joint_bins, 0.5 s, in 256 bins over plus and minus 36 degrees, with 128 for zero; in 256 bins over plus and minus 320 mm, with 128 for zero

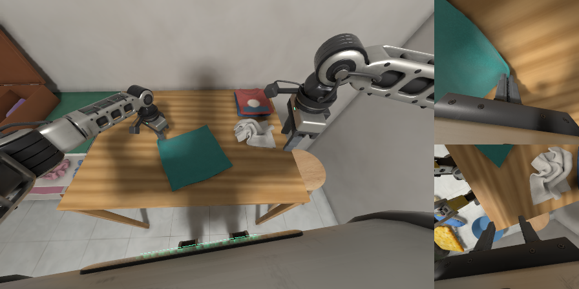R joints 76 67 -76 131 -94 95 -9, 328 -239 219, 0 0 -100, 96 -30 0, 51. L joints 62 25 -76 61 67 -80 -7, 536 179 39, -1 0 -100, 68 74 0, 3. Torso joints 441. Base. Head -8 55. Camera 111 -10 543, 57 -8 -82, -14 -99 0

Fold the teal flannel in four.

128 127 128 127 128 128 127 117 133 99 127 101 125 129 114 0 128 128 128 146 128 128
